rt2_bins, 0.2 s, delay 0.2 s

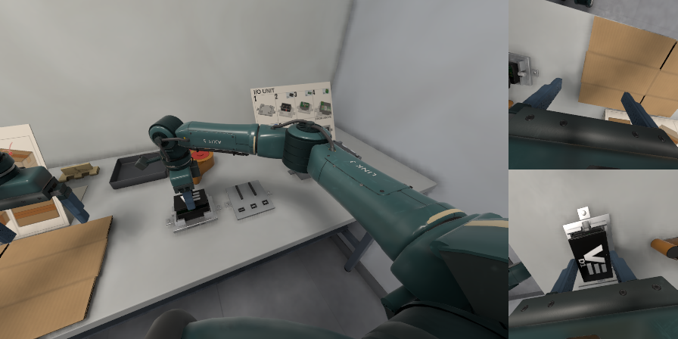R 524 7 77, -1 -1 -100, 100 -1 -1, 59. L 464 274 158, 0 0 -100, 0 100 0, 110. Base. Camera 110 -32 466, 73 -29 -61, -37 -93 0

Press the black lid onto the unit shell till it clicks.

0 127 128 124 126 129 128 142 128 128 128 128 128 128 0 128 128 128
